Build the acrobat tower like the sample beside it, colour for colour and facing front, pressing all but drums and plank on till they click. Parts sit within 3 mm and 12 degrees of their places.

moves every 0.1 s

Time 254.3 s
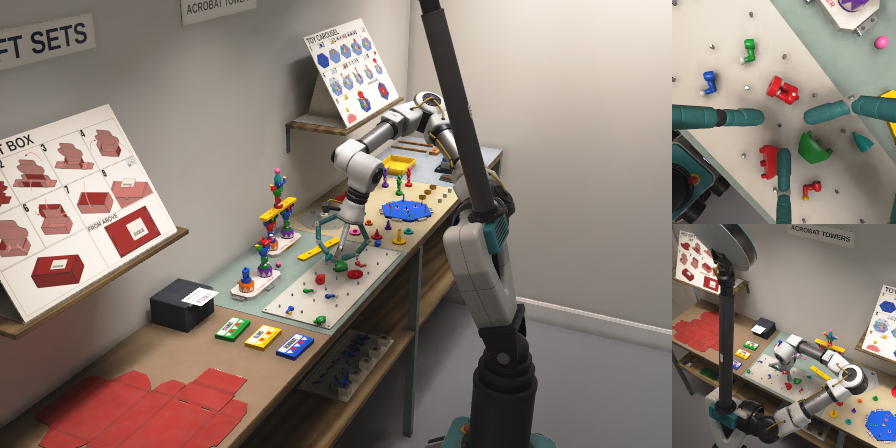C524 R499741722470595496505506600043t500472667i524514667m476514667e569653797

R520505508497475489500
R519506508497475490500
R519507508496475491500
R519508507495475491500
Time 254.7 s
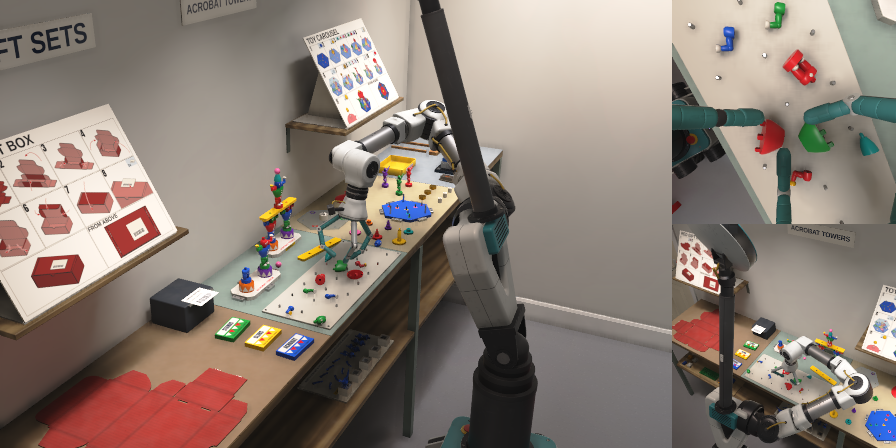C524 R505743724483598486480510597043t500472667i524514667m476514667e573660802

R518510506494477492500
R516510505494479493500e508522510
R513511503495483495500
R510511501496487496500
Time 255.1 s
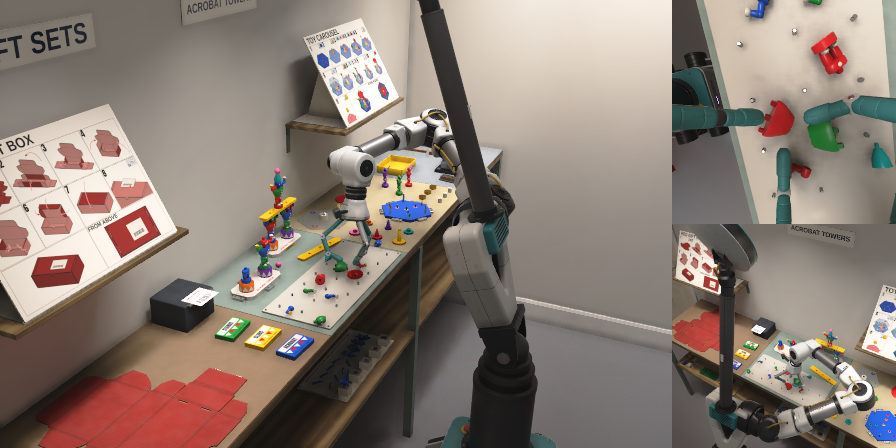C524 R511746725494597478459518589043t500472667i524514667m476514667e576667805

R507509500
hold
hold
hold
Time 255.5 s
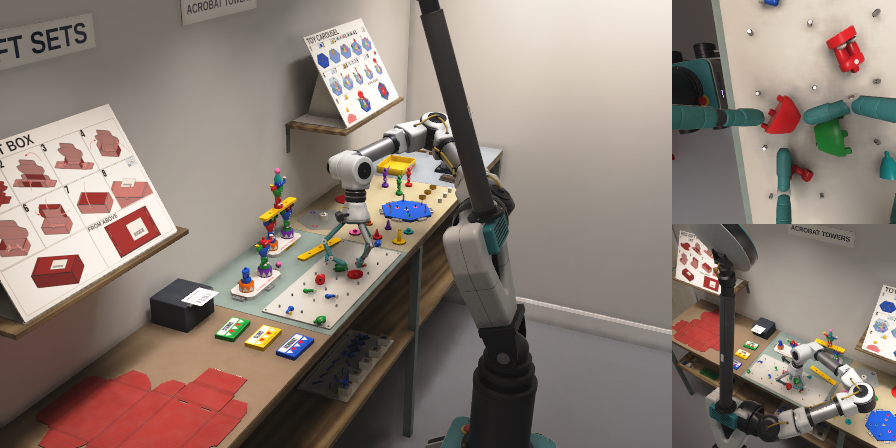C524 R513748725498597475454521586043t500472667i524514667m476514667e576670806

hold
R500507497501500500500
R500515494
R500521493501499501500
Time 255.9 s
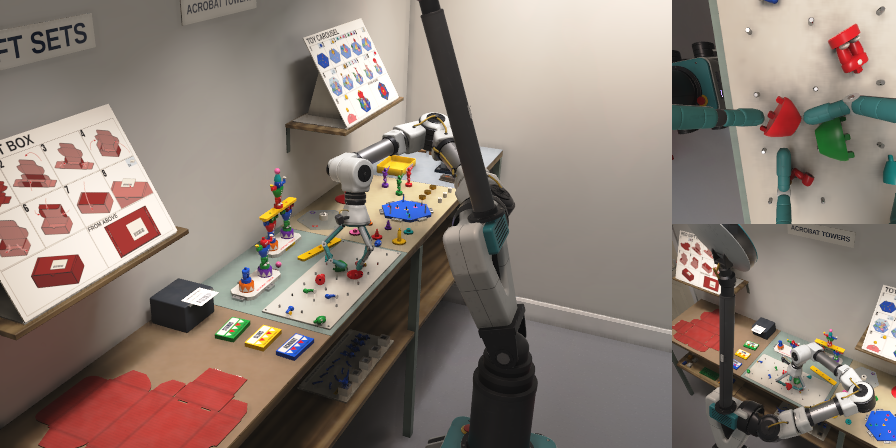C524 R513751725498597476454521586043t500472667i524514667m476514667e576670806

R500521493
R500515495
R501508496501500500500
hold
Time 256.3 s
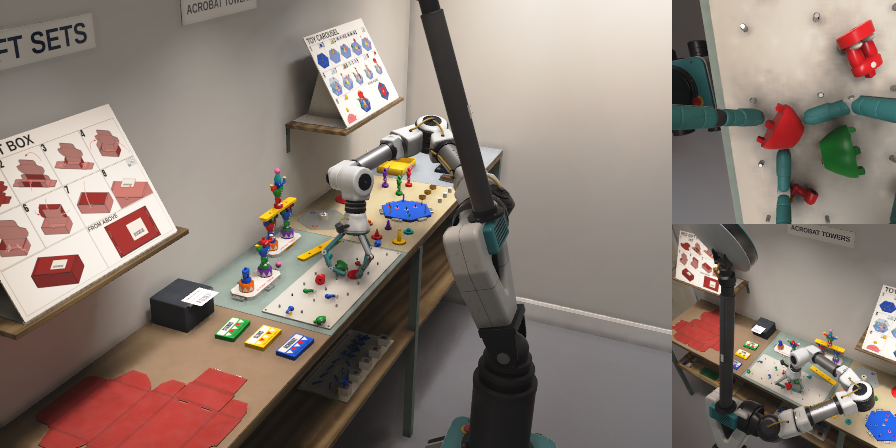C524 R513756724498597477453520586043t500472667i524514667m476514666e573672806

R500500498t500502500i498499500m502499501
Rt500504500i496498500m503498501
Rt500504500i496498500m503498501
Rt500504500i496498500m504498501
Rt500501499i499499499m501500500
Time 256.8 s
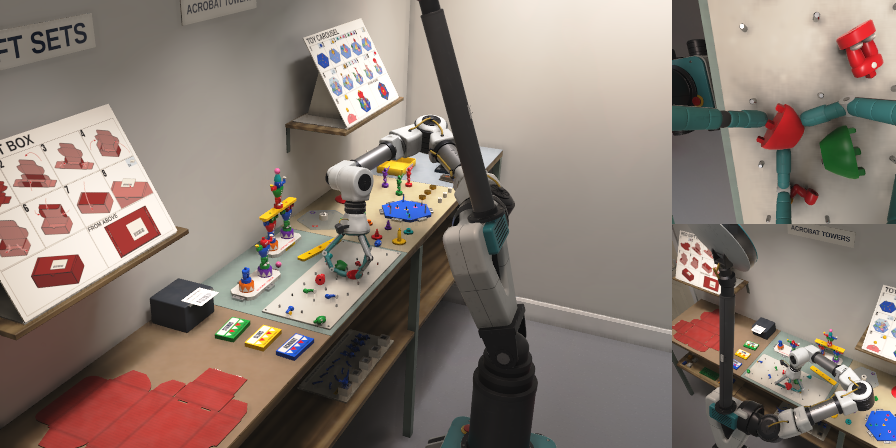C524 R513756724498597477453519586035t500476667i521512668m479512667e573672806

Rt500503499i496497498m503498499
Rt500504498i495497497m504498498
Rm505498499
hold
hold
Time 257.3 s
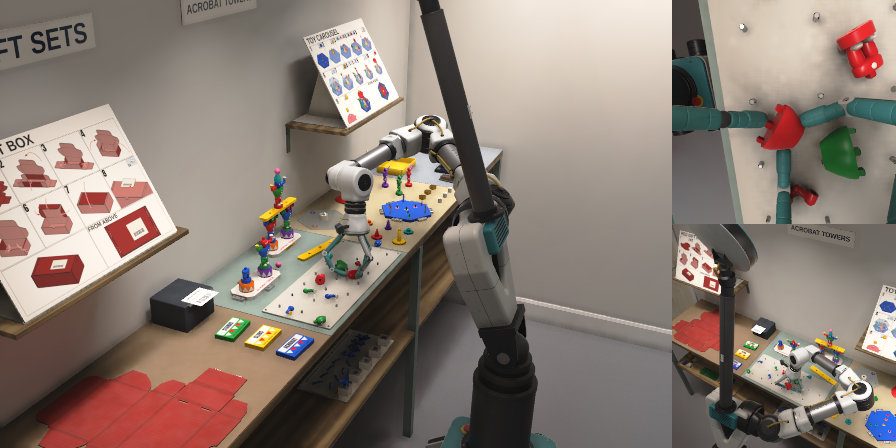C524 R513756724498597477453519586034t500476667i520512667m480512666e573672806

R500496499
R500492499e504498501
R498487498500503501500e504493499
R496484497501506502500
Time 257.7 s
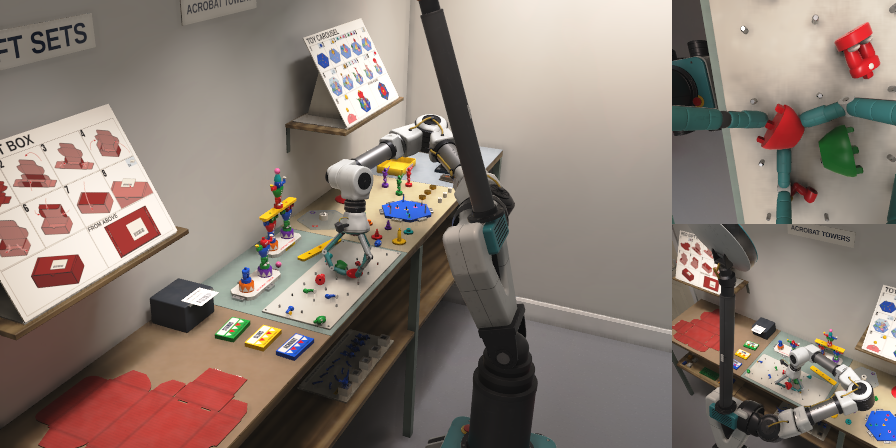C524 R513754724498597477454520586034t500476667i520512667m480512667e573671805

R492483495503511504500
R488484494504515505500
R484485493505519507500
R482486492505521508500
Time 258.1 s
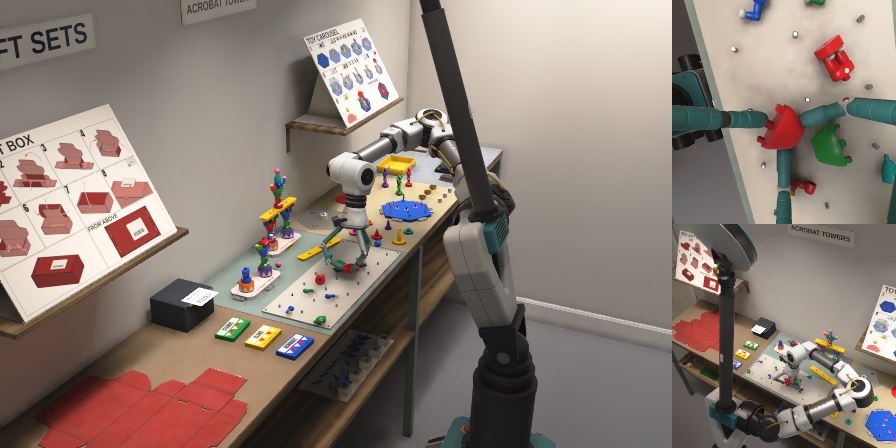C524 R509750723491598481465515592034t500476667i520512667m480512667e572666804

R480487491505523509500i496498499m504497498
R480488490504524509500
R480489490503524510500e488477484
R480489491503524511500e488476483
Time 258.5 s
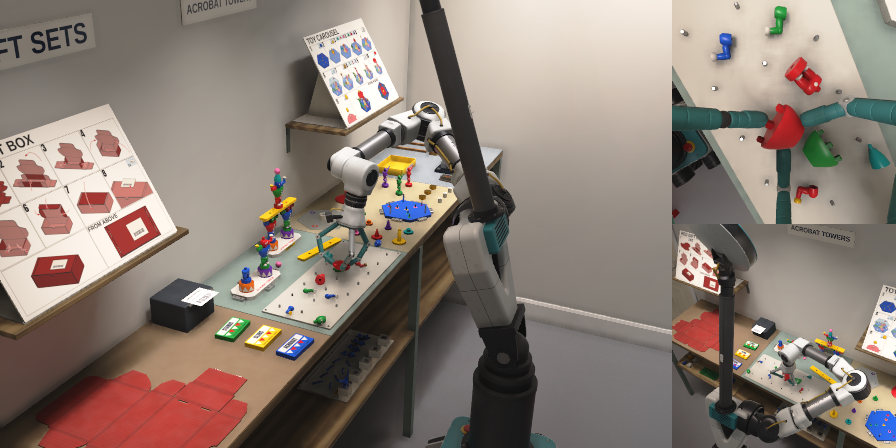C524 R502746721478597489487508599034t500476667i520512667m480511667e568659799

R480490491502524511500e487476481
R479490491501524512500e488477482
R479492491500524512500
R479492491499523513500
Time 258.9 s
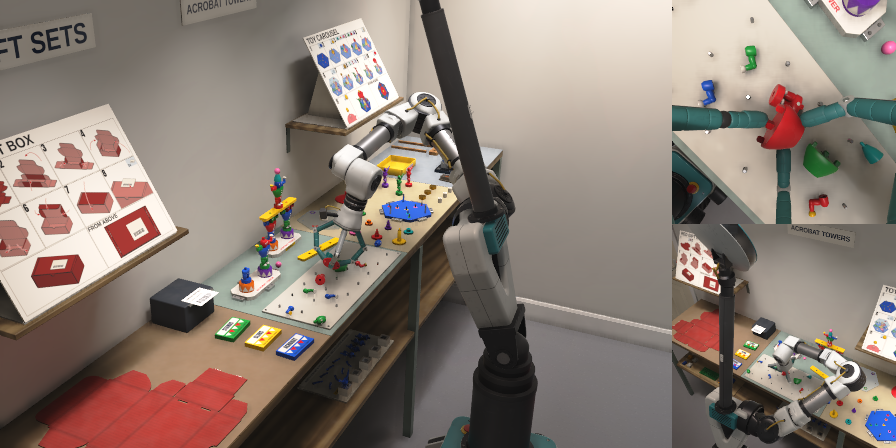C524 R495744719465594498512506599034t500476667i520512667m480511667e564651793

R480492491499523514500
R480492491498523514500
R480493491497522514500
R479493491497522515500m505497497
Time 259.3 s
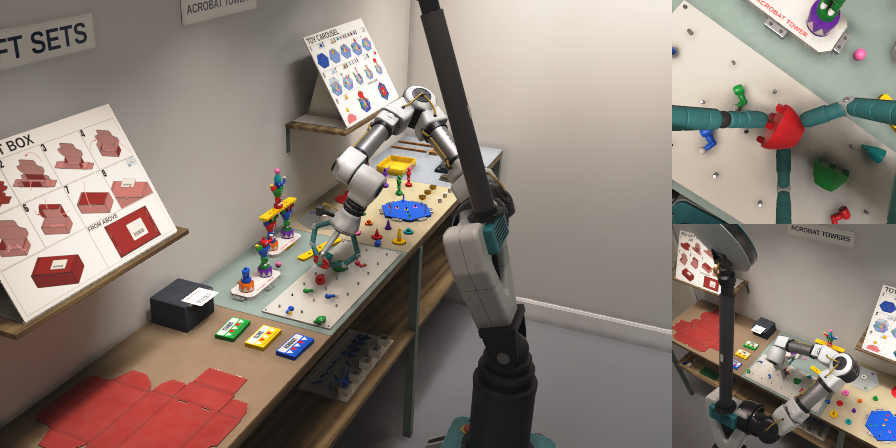C524 R487741717453588507534511593034t500476667i520512667m480511667e559645786

R479494491496521515500e480487475
R479494491496521516500
R479494491495521516500t500503499i497497499m504498498
R479494491494520517500t500502499i497498499m503499498
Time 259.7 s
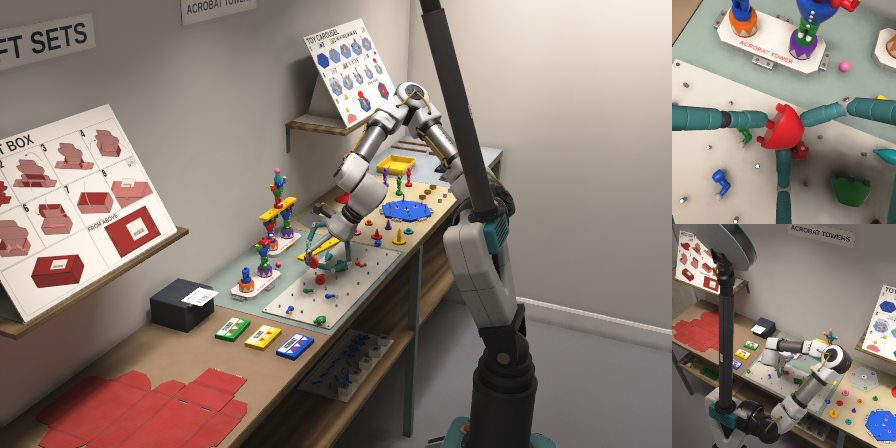C524 R480739716442580515551522583034t500476667i521512668m480511666e552641778

R479495491493520517500
R479494491493519518500
R479495491492518518500t500502500m503498499e476502475
R478494491492517519500
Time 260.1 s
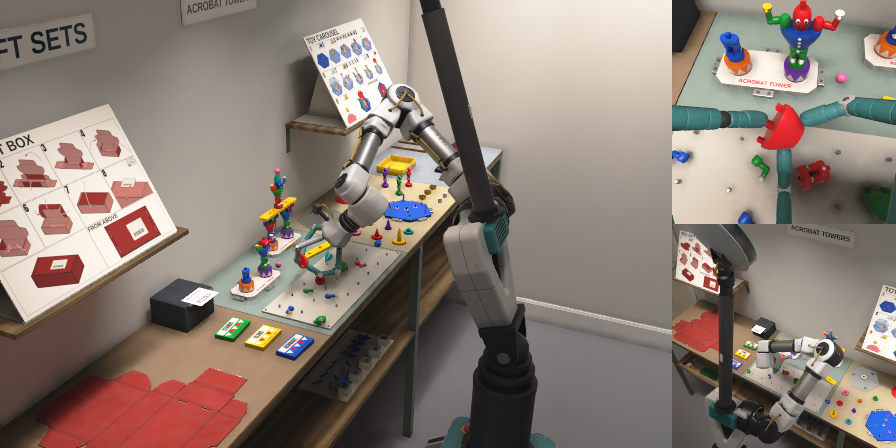C524 R473737714432570522561537569035t500476667i521512668m480512666e545641770

R479495491491517519500
R479495491491516519500
R479495491490515520500
R478495491490514520500
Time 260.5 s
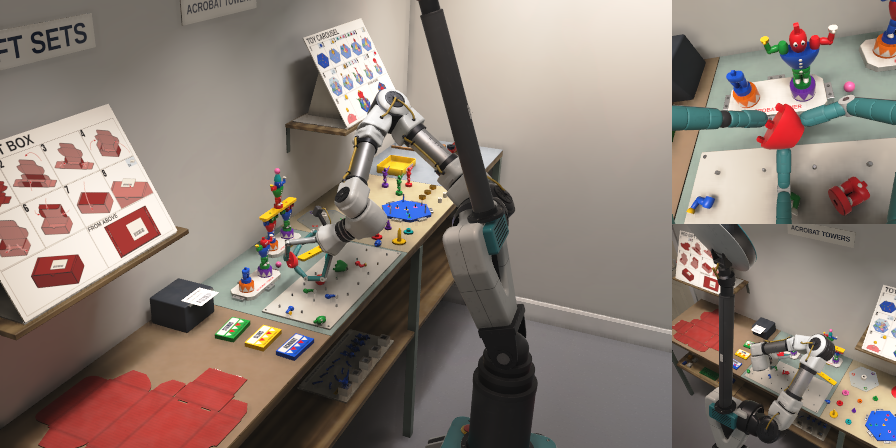C524 R466735712424558529563556554035t500476668i521512668m480512666e537643763

R477495492489514520500
R477495492489513520500e477516480
R477495492488512521500
R477495492488511521500
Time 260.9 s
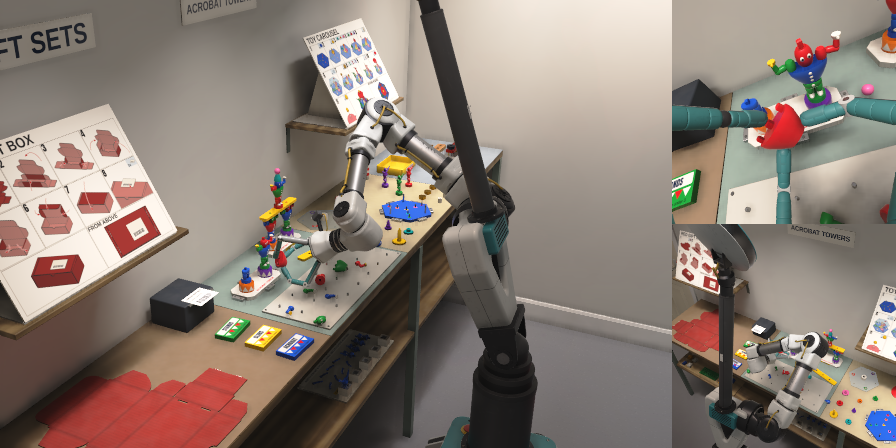C524 R458733711418545534556574538035t500476668i521512668m480512666e530647757

R477496493488511522500
R476496493488510522500
R476496493488509522500e480523482
R475495493488508522500e482519479
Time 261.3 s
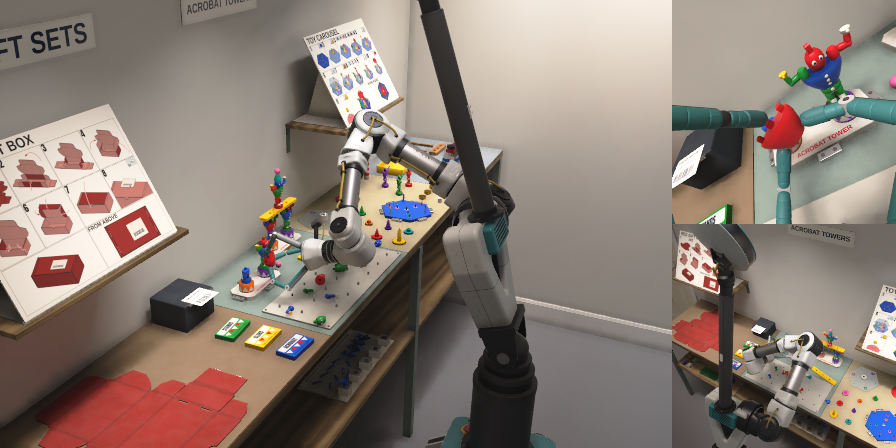C524 R450731709413531539541589522035t500476668i521512668m480512666e523654751

R474496494487507522500e485511474
R473497495487506522500e486508471
R473496496488505521500e489503469
R475497497489504519500e490504470
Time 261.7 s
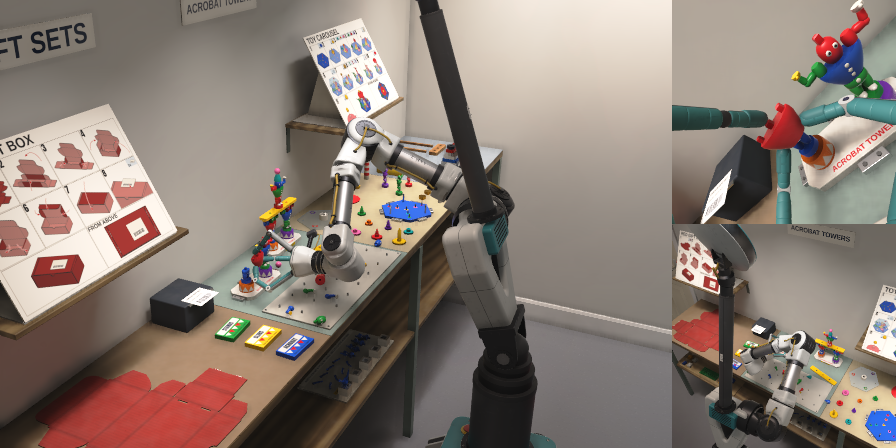C524 R442729708411516542521598507035t500476668i521512668m480512666e519657742

R477497499492503515500e493500475
R481498500494502511500e495501481
R485498500e497500489
R492498500
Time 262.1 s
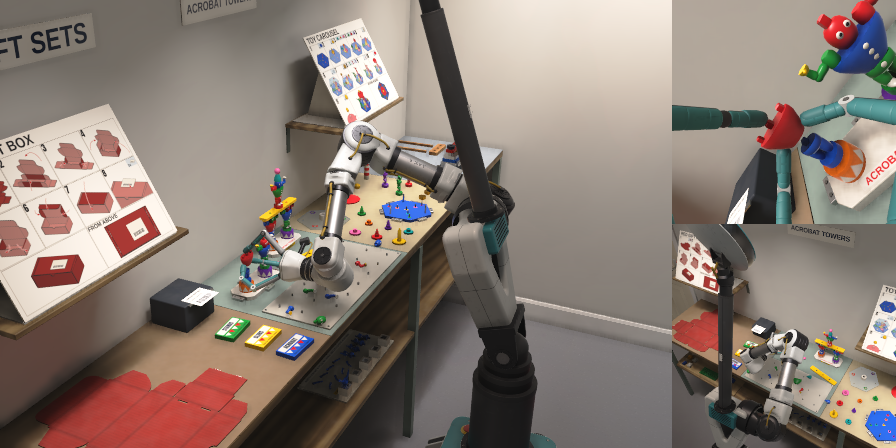C524 R435728708410507543507600499035t500476668i521512668m480512666e517657735

R498499499499500501500
Rt500503498m502498499
hold
hold
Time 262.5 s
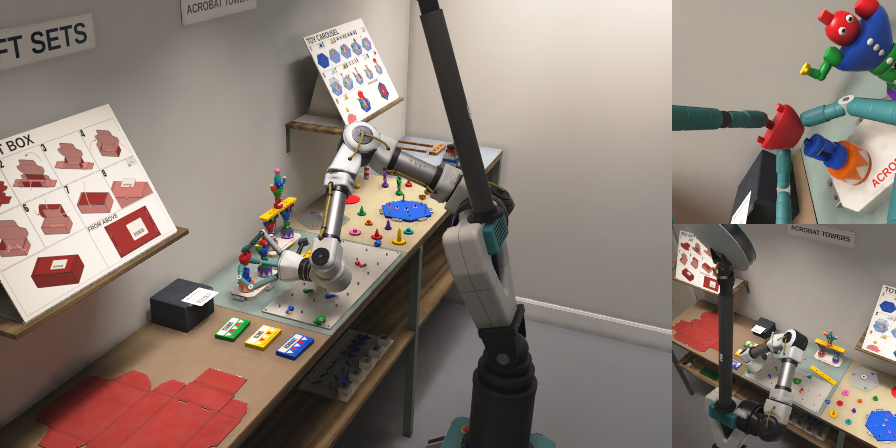C524 R434728708410506543506600498034t500476667i521512668m479511666e517657735

R500503499500501500500
R500506499500502500500
R501508498
R501508498
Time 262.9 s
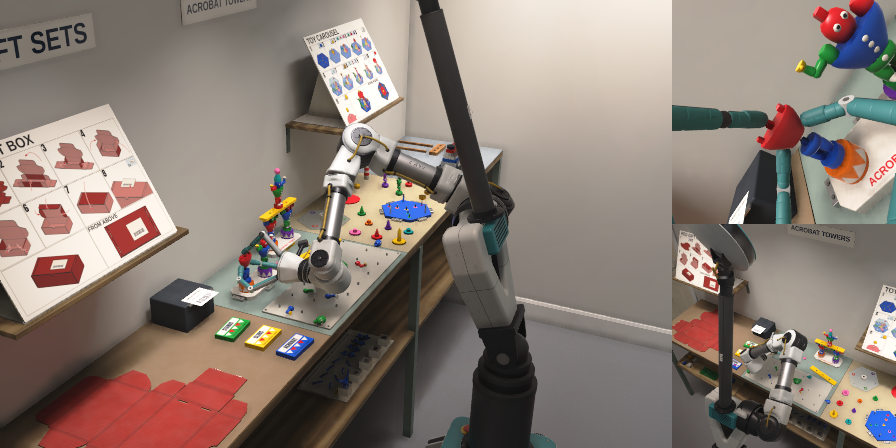C524 R434730708411506545506600498034t500476667i521512668m479511666e516658734

R501506498
hold
hold
hold
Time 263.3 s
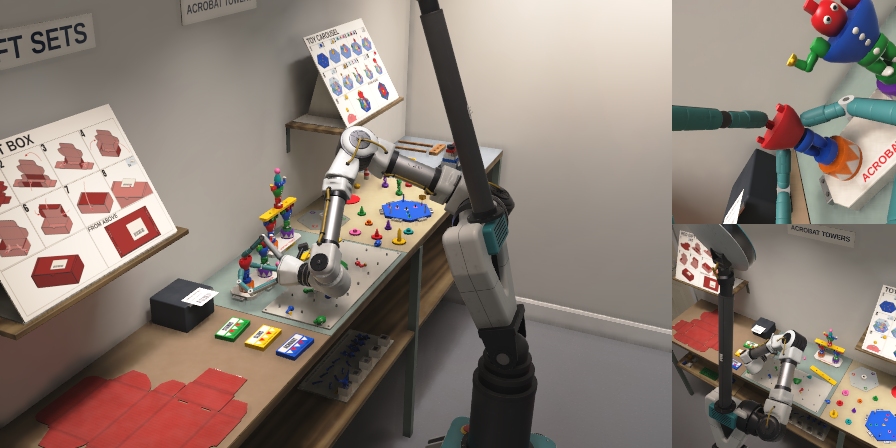C524 R434731708411506545506600498034t500477667i521512668m479511666e515660734

hold
Rt500501500i498499499m501499500
Rt500499500i499500500m501500500
Ri501500500m499500500
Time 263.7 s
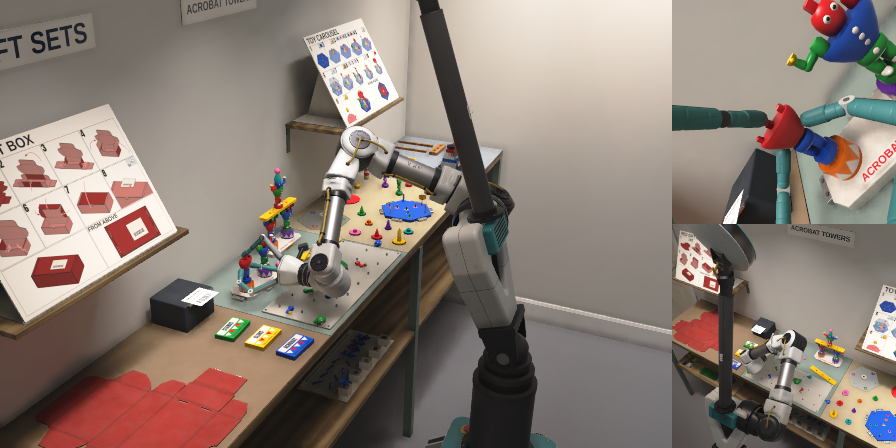C524 R434731708411506545506600498036t500475667i521512668m479512667e515660734

Rt500499500i502501500m499501500
Rt500498500i502501500m498501500
hold
hold
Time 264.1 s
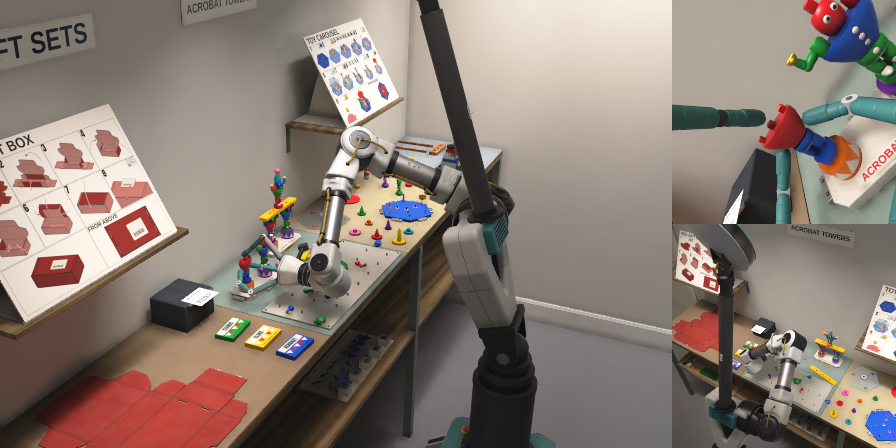C524 R434731708411506545506600498040t500473667i523513668m477513667e515660734

Ri501501500
R503499498
R507498496m500501500
R511498494t500499500
R515497492
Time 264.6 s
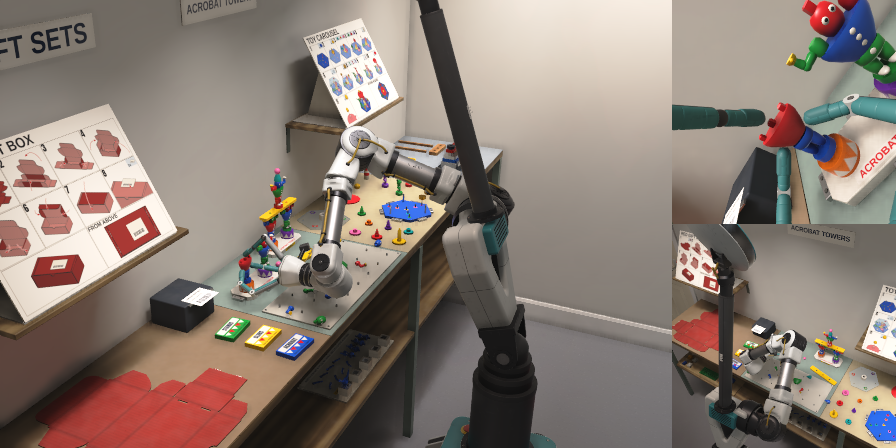C524 R436731708411506545506600498042t500473667i524514668m477514667e515660733

R518498491499501499500
R520498490496501498500e502493495
R522498491493501495500e506485496
R524498492488501493500e509480505
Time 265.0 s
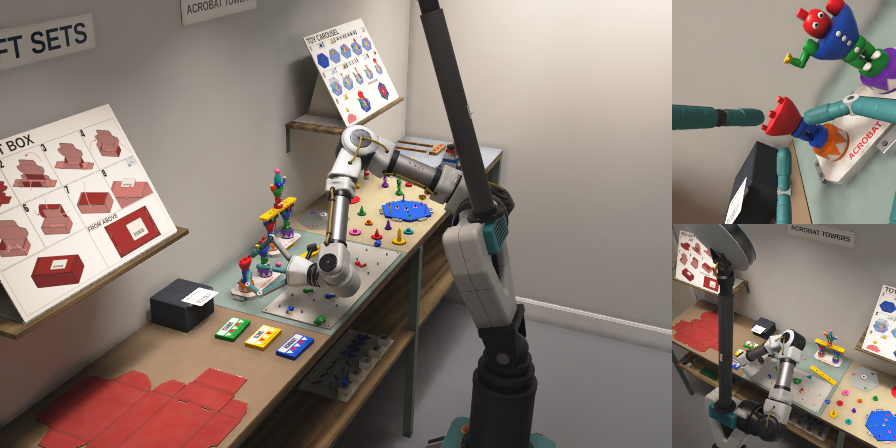C524 R441731705411509545508600495042t500472667i524514668m477514667e516658732

R525499494484502490500t500505500i496497499m504498500e511483517
R525501496481503488500
R525500496479504486500t500505501i496497500m504497501
R525500496478504486500t500502499i498499499m502498499
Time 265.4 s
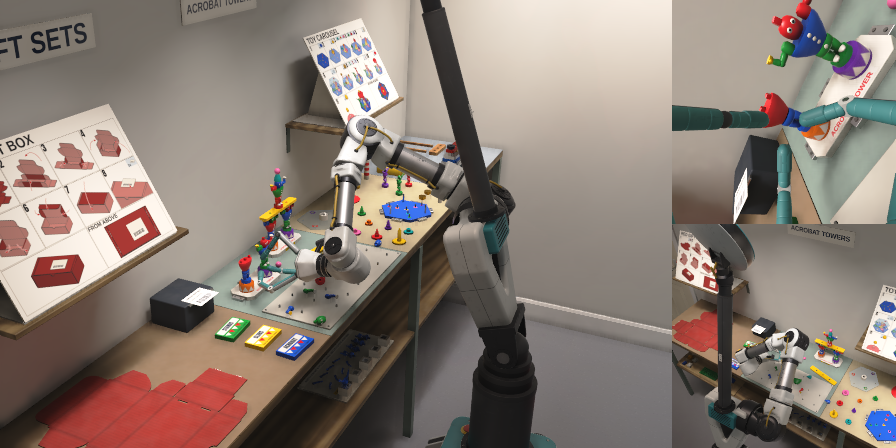C524 R449733704414527544518596477032t500478667i520511667m481511667e519653738

R523501497477505485500t500504498i495497498m505497498
R521501498478506485500t500501500i499500500m500500501
R520500499478507485500t500499501m499501501
R520501499479507485500m498501501
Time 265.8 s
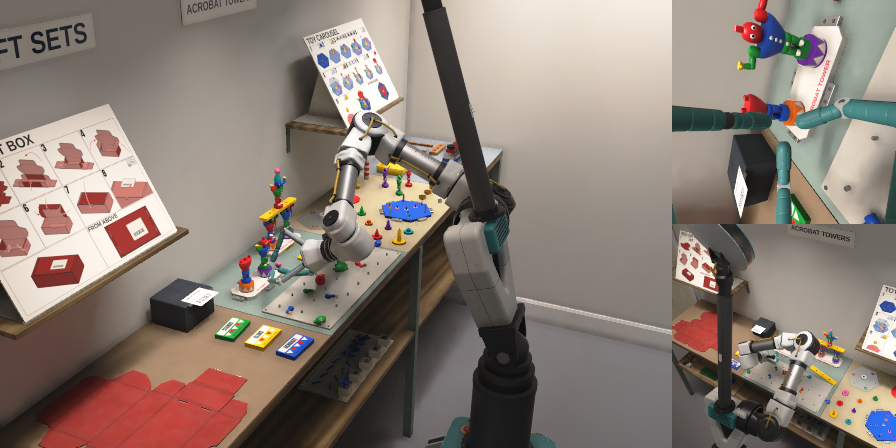C524 R456735703423550540530583454028t500479667i518511667m482510667e523654751

R519501499479508485500e512509535
R519501500479509485500
R518501500480510484500
R518502500480510484500
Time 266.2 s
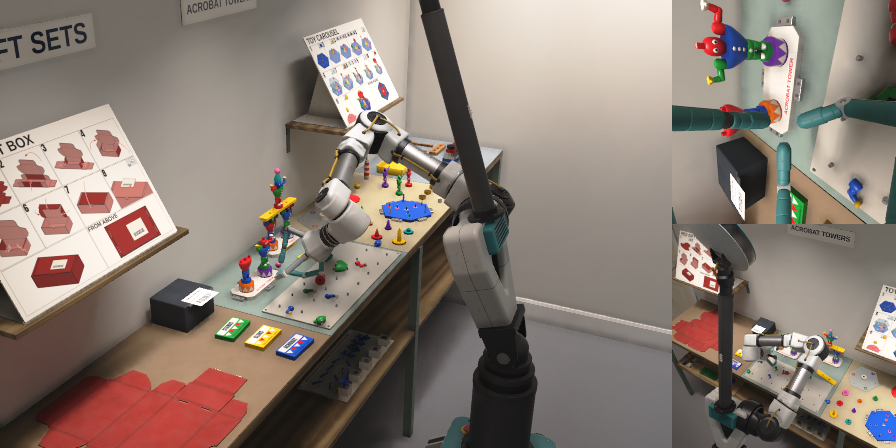C524 R463737703436569533537566434029t500479667i518511667m482510667e527656761

R517502500481511483500
R517504500482511483500
R516504500483512483500
R517505500483512483500
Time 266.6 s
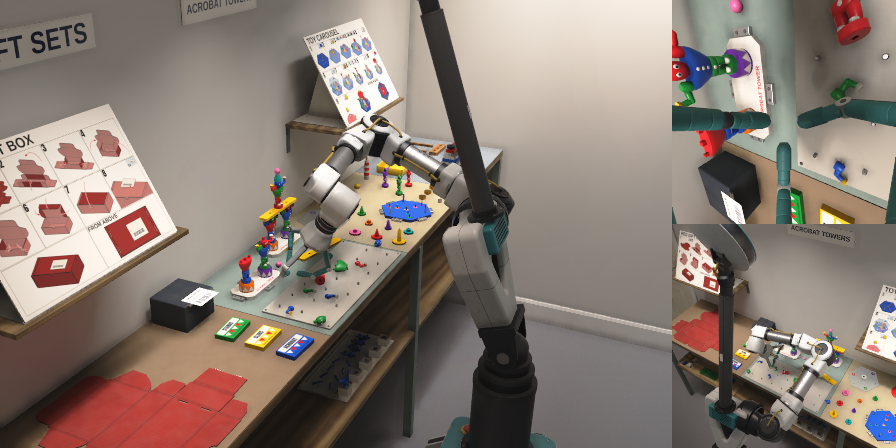C524 R469739703453585524538544419029t500479667i518511667m482510667e529662768

R517505501484513482500
R517506501484513482500
R517507501485513481500e503521514
R516509500486513481500
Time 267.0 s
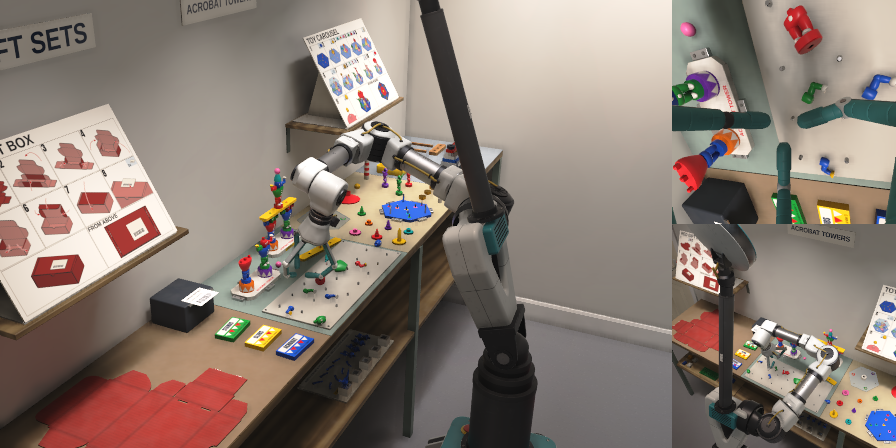C524 R475742703472595514533523408029t500479667i518511667m482510667e530668774

R516510501487513481500
R514512500489513483500
R512514500491511485500
R510516500493509488500
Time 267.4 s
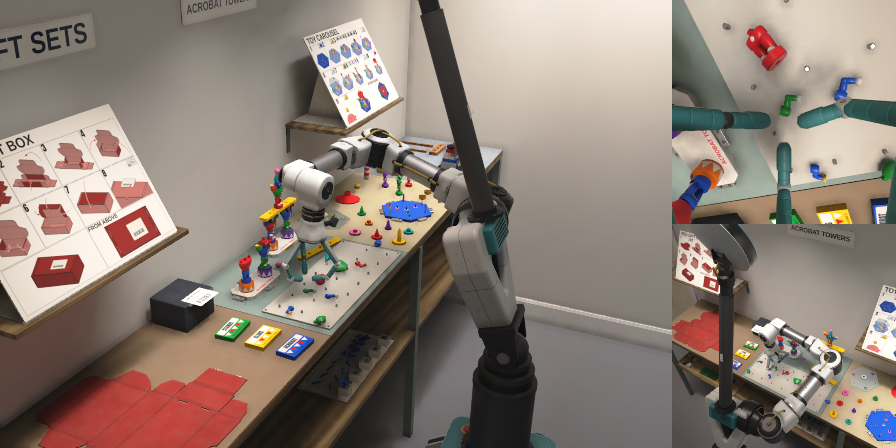C524 R481746702491600504522506403029t500479667i518511667m482510667e531674777

R507514500
R504509500498503495500
hold
hold
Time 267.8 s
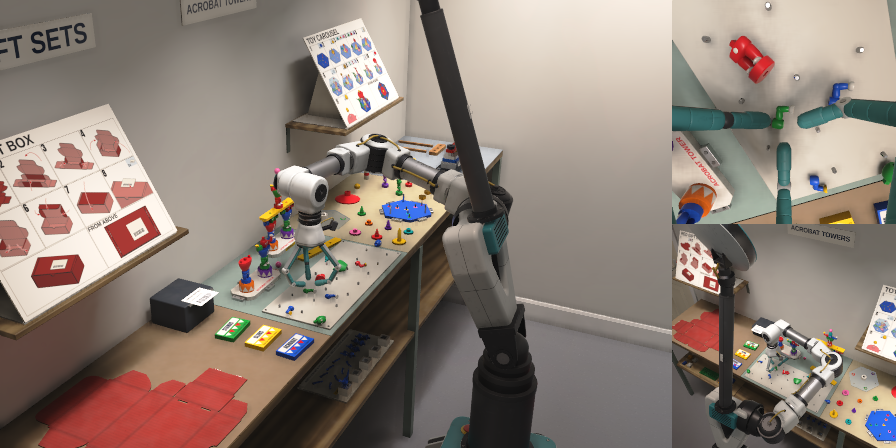C524 R483750702499600500518500402029t500479667i518511667m482510667e530678778

R501500499500500500500
hold
hold
R501507499
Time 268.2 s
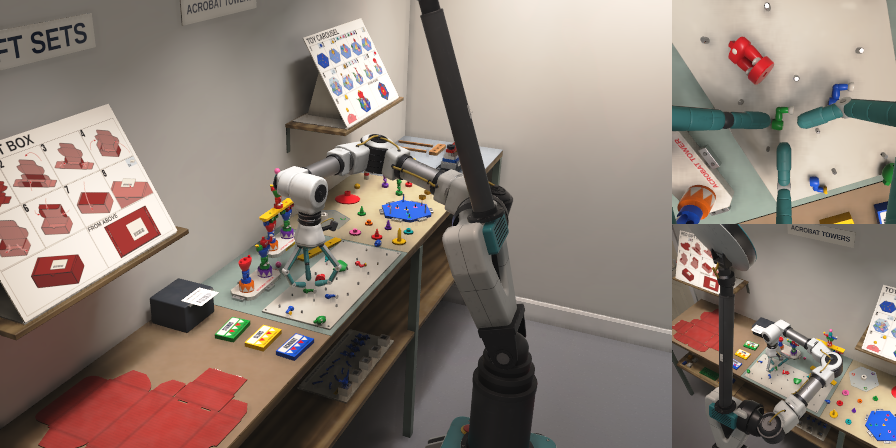C524 R483750702499600500518500402029t500479667i518511667m482510667e530678778

R501515498
R501522499
R500522498
R500515498
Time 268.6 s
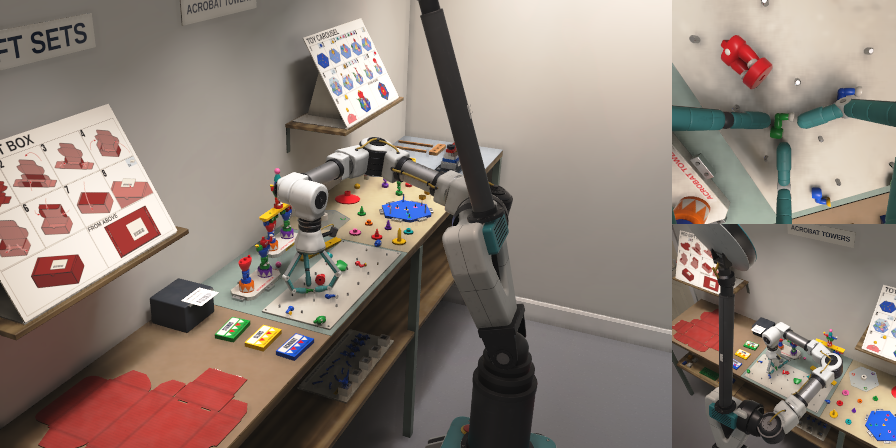C524 R483755702499600500518500402029t500479667i518511667m482510667e530681778

R501508499
hold
R501501499t500502500i498499500m502499500
R501501499500501499500t500504501i496497500m504498500
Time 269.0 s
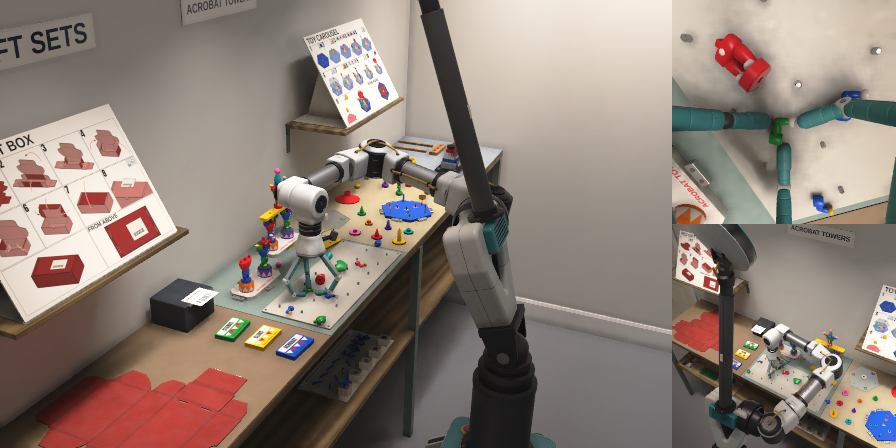C524 R483757702499600500518500402028t500479667i518511667m482510667e530682778

Rm504498500
Rt500504501i496497500m504498500
R501501498500500500500t500499501i500500501m500499500
Rt500501499i497498498m503498498
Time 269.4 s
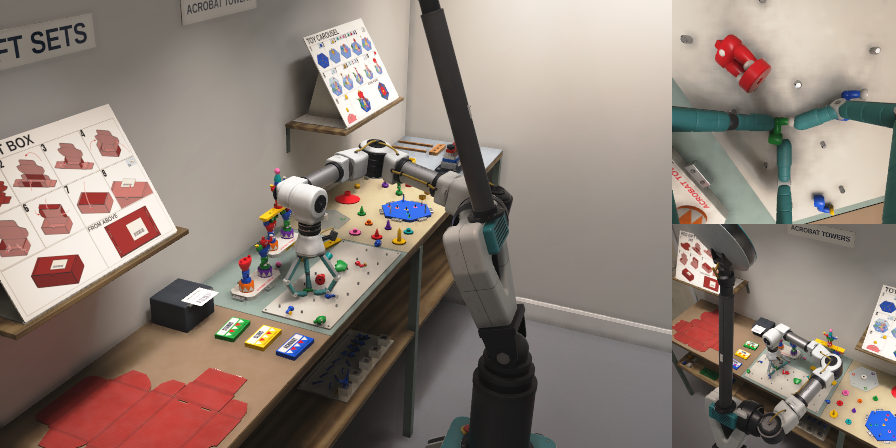C524 R483757702500600500517500401021t500483667i515509668m486509668e530682778

Rt500503498i495497497m504497497
hold
R500500499
Ri497497498
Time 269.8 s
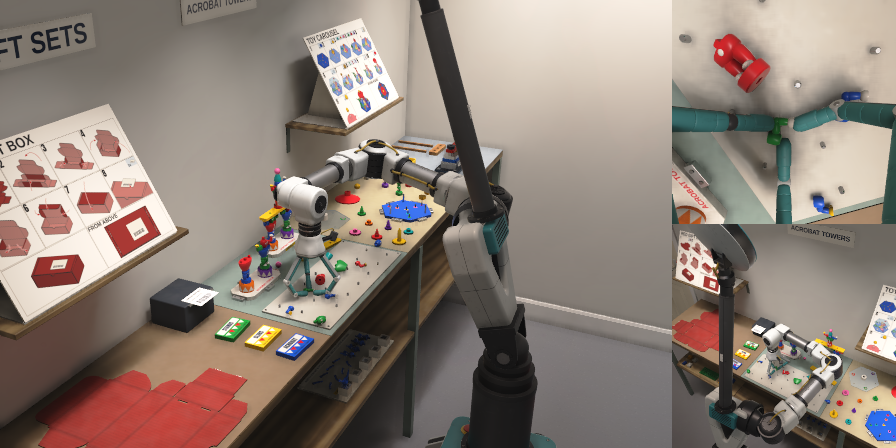C524 R483757702499600500517500402019t500483666i513508667m487508666e530682778

hold
hold
R500496499
R500492499
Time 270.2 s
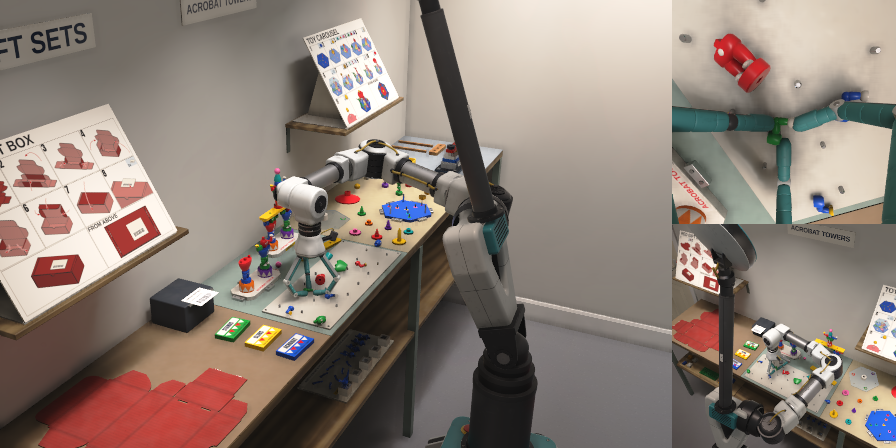C524 R483757702499600500517500401019t500483666i513508667m487507666e530682778

R499488499501497501500
R499485498501493502500t500502499i499498499m501500500
R497484498502488504500
R495485498503484505500i499497499m501499500
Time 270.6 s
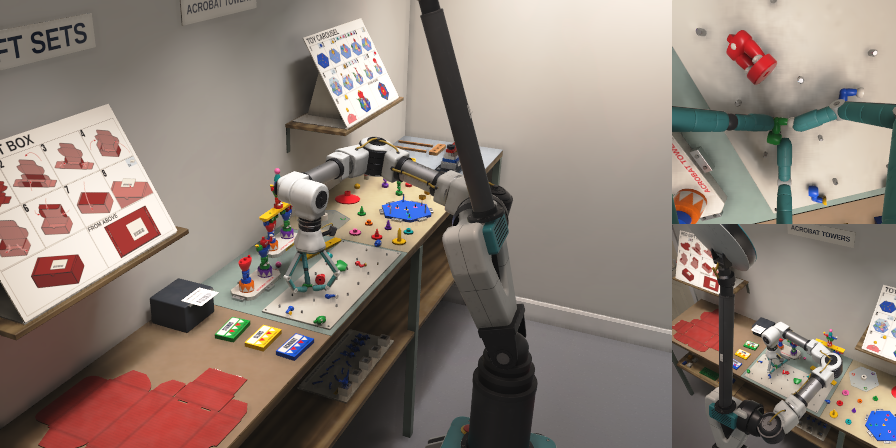C524 R482753702497600501524502403019t500483666i513508667m487508667e530680778

R493486498504480506500t500502500
R493487497505478507500
R492487497506476508500
R492488497506476508500
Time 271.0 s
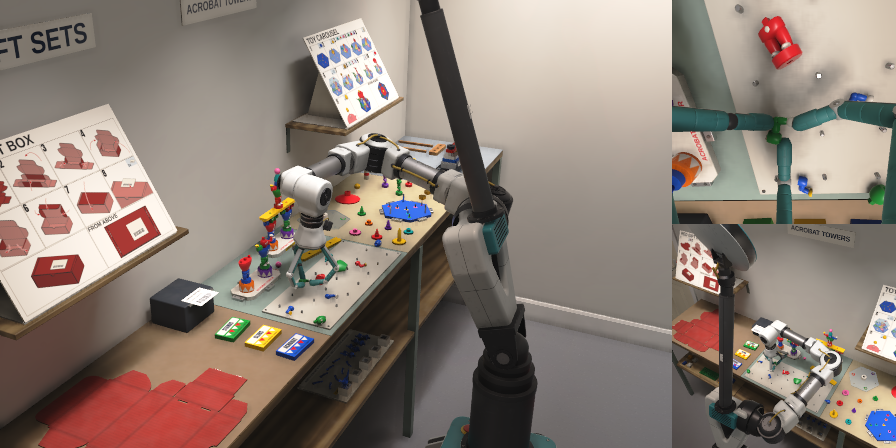C524 R480749702489599505546509411019t500482667i514508667m487508667e530677777

R492489497507475507500e501489498
R492490498507475507500
R492490498508475507500t500503498m500498500
R492490498509476507500
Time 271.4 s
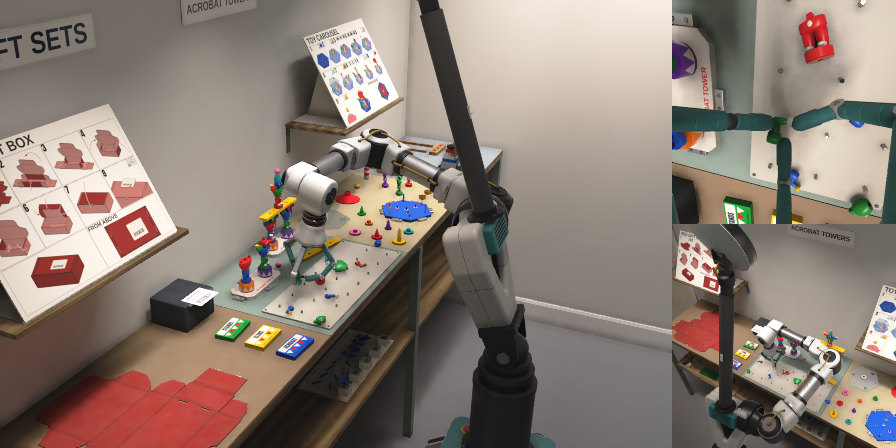C524 R476746702480598508566519427019t500483667i514508667m487508667e530673776

R492491497510476507500
R491491497510476506500
R492492497510476506500
R491492498511476506500
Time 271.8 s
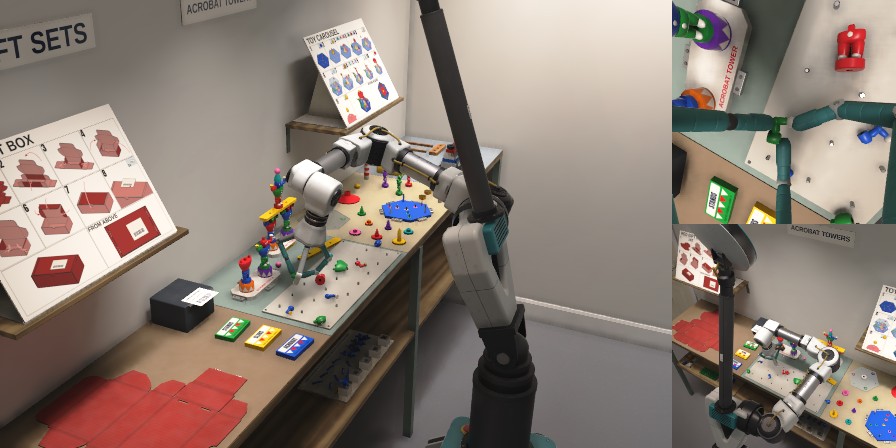C524 R473744702471595512580530448019t500483666i514508667m486507667e530670774

R492492498511476506500
R491492497512477506500
R492492497513477505500
R491492497513477505500
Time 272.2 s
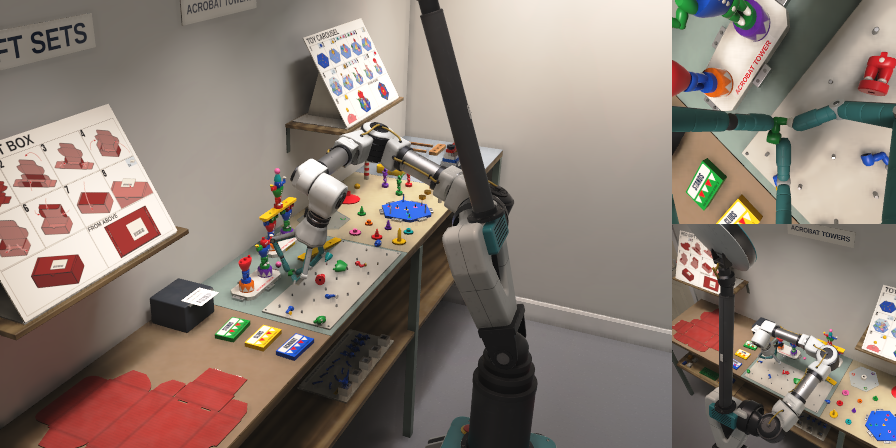C524 R470742702463592515588540474019t500483666i514508667m486507667e529668773

R491492497514477505500e500489494
R492492497514477505500e501488494
R492493497515478504500
R492493497515478504500
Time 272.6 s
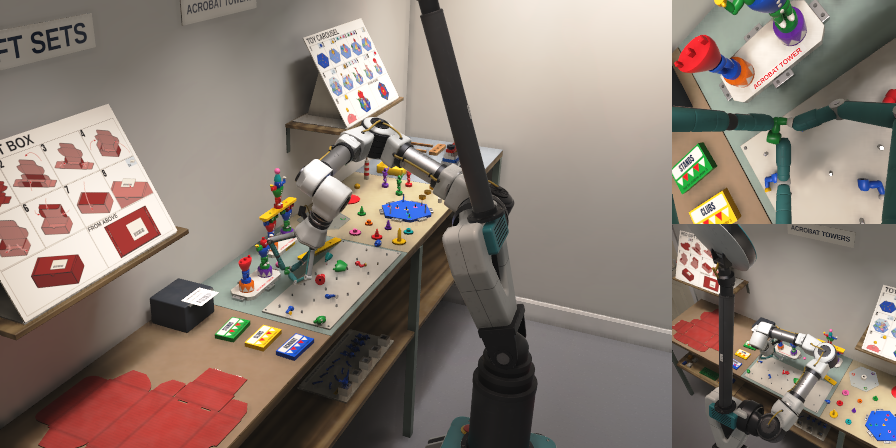C524 R466739701454587519589546502019t500483666i514508667m486507667e529664770

R491493498516479504500t500504499i499498500
R491493498516479504500
R491494497516479504500
R492494497517479503500
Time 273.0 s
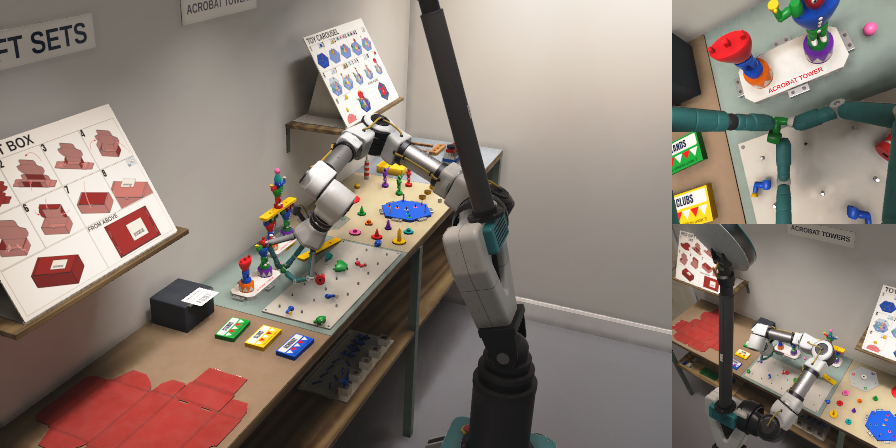C524 R463737701447582522583547529019t500483667i514508667m486507667e529660768

R492494497517480503500
R491493498518481503500
R491493498519481503500
R491494498519481503500
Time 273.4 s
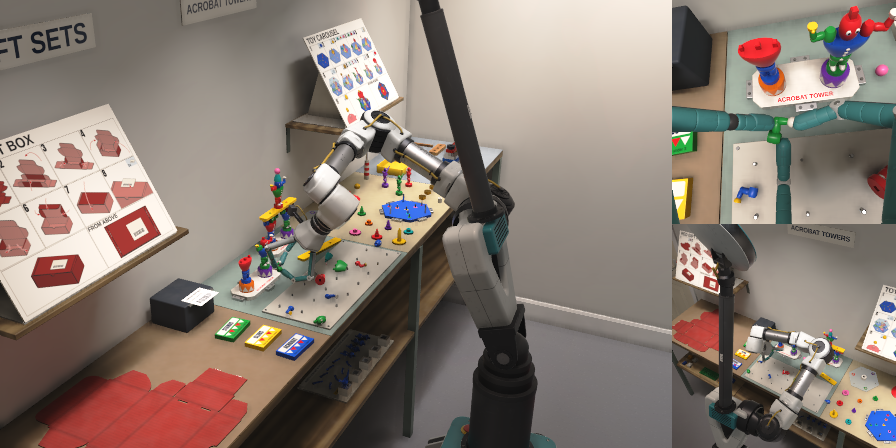C524 R460735701440576525574541554019t500483667i514508667m486507667e529657765

R492494497519481502500e501486489
R491494497520482502500e500485487
R491493497520482502500e500485488
R491494497521483502500
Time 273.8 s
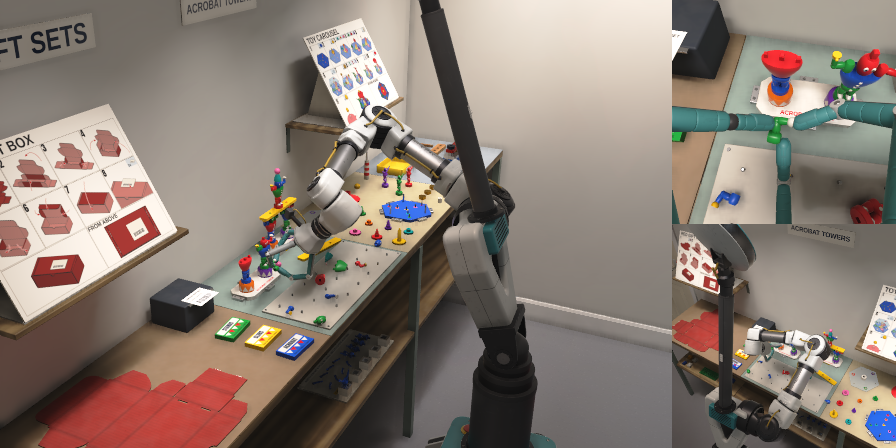C524 R456733701433569527560529574019t500483667i514508667m486507667e529652761

R491494499521483502500
R491494498521484502500
R491494498522484502500
R491494498522485501500
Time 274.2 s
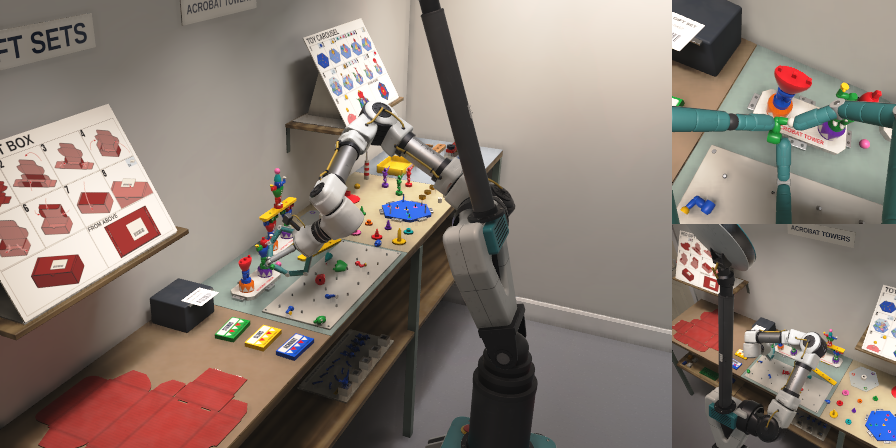C524 R453731701427561530546512588019t500483667i514508667m486507667e529649756

R490495498522485501500
R490494498523486501500
R490494498523486501500
R490495497523487501500
